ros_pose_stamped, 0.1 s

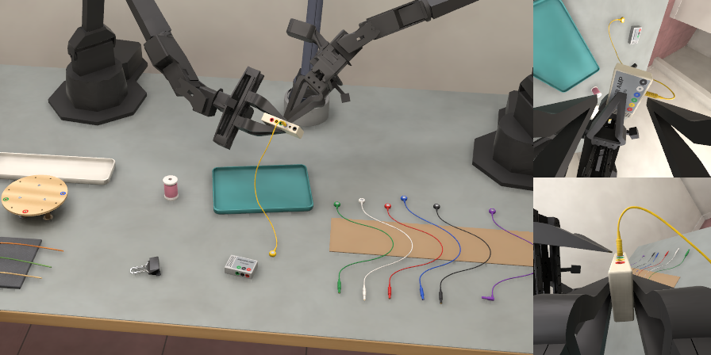R 337 20 185, 26 96 -11, 67 -26 -69, 14. L 326 32 206, 53 -57 -63, 79 6 61, 56. Camera 1563 288 1005, -78 -19 -60, -24 97 1
right_pose: {position: {x: 0.3372, y: 0.0197, z: 0.1850}, orientation: {x: -0.720, y: -0.197, z: -0.337, w: 0.574}}
right_gripper: {position: 0.0139}
left_pose: {position: {x: 0.3261, y: 0.0318, z: 0.2061}, orientation: {x: 0.684, y: 0.588, z: 0.016, w: 0.431}}
left_gripper: {position: 0.0564}

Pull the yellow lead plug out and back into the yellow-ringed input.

right_pose: {position: {x: 0.3371, y: 0.0198, z: 0.1848}, orientation: {x: -0.720, y: -0.198, z: -0.337, w: 0.574}}
right_gripper: {position: 0.0039}
left_pose: {position: {x: 0.3267, y: 0.0365, z: 0.2185}, orientation: {x: 0.609, y: 0.682, z: -0.015, w: 0.406}}
left_gripper: {position: 0.0420}
